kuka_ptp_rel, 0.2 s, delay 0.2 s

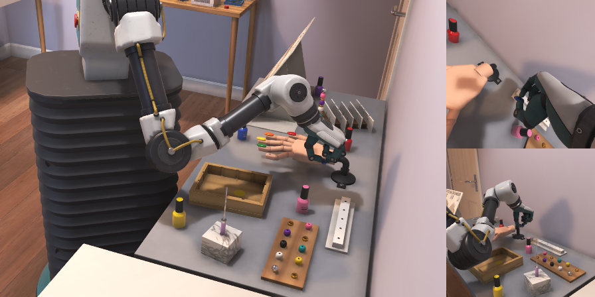R joints 8 31 117 14 -84 31, 468 -381 101, 2 -2 -100, 94 -34 3, 1, tips 18 34 106, 19 57 108, 6 44 65, -10 42 57, -22 41 52. Torso joints 295. Camera -132 -1349 761, 28 82 -50, 96 -28 7

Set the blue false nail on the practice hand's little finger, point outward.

PTP_REL {A1 -4.38, A2 6.55, A3 3.90, A4 13.01, A5 5.57, A6 -10.69}
GRIP(0.0)
